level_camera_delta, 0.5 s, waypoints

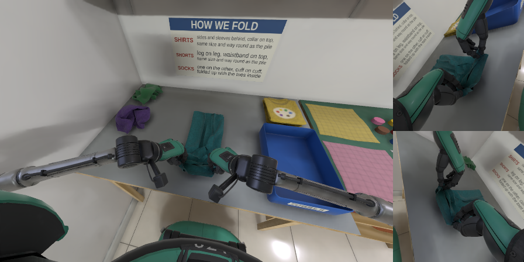R 63 458 202, -2 100 5, -50 -5 86, 0, tips 16 46 124, 22 59 126, 3 57 125, -13 52 122, -27 54 109. L -76 458 232, 3 100 3, -73 4 -68, 0, tips 16 -48 123, 20 -63 125, 3 -58 125, -12 -55 122, -27 -57 109. Base. Head 9 43. Camera 521, -1 76 65, 100 2 0

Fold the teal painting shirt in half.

R504450532501501500500t503529484i498482493m501491496r500500500l500500500 L507450531499503500500t503473485i500518494m501507497r500500500l500500500 B500500500 E499500
